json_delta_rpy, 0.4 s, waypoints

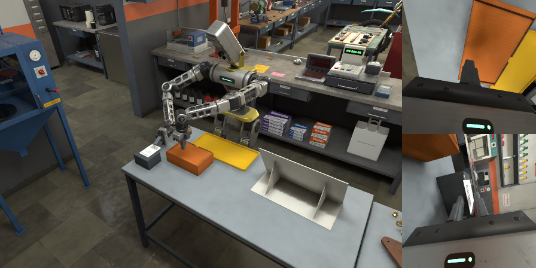R 597 -194 877, 94 32 -6, 5 2 100, 25. L 577 29 953, 0 0 -100, -100 -4 0, 0. Base. Camera 1460 919 1883, -63 -54 -56, -64 77 -3

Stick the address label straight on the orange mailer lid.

{"right": {"position": {"x": 0.4, "y": -0.3, "z": -0.1}, "rotation": {"roll": 0.1, "pitch": 0.0, "yaw": 0.0}, "grip": 0.08}, "left": {"position": {"x": 0.3, "y": -0.1, "z": -0.2}, "rotation": {"roll": 0.1, "pitch": -0.2, "yaw": 0.1}}, "base": {"forward": 0.2, "left": 0.0, "turn_left": 0.0}}
